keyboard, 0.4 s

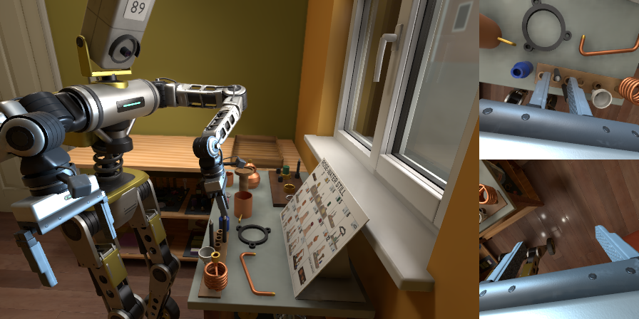R -262 316 368, 19 98 -7, -34 0 -94, 110. L -38 445 728, 26 97 -1, -6 0 -100, 28. Base. Camera 579, 1 36 93, 100 -2 0

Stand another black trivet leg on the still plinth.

L> d1 f37 w1
